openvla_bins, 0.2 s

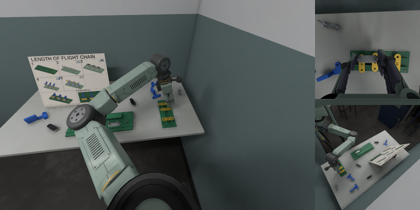R 72 -33 676, 25 60 76, 13 76 -64, 54. Base. Camera 529, 0 -71 -71

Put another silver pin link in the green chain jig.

103 132 118 135 104 114 95 128 128 128
